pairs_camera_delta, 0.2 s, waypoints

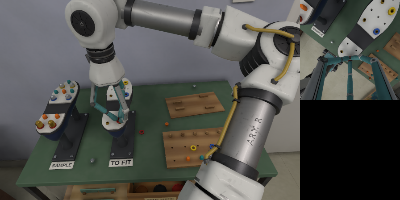R -94 52 554, 6 74 67, 98 -17 9, 7, tips 0 -9 198, 9 5 199, -10 6 199. Base. Camera 590, -6 -74 -67

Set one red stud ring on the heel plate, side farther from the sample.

position x=+1 y=+4 z=+4 grip=-7 thumb thumb_x=+0 thumb_y=+10 thumb_z=-4 index index_x=-14 index_y=-8 index_z=-6 middle middle_x=+14 middle_y=-8 middle_z=-6 | base forward=+0 left=+0 turn_left=+0.0
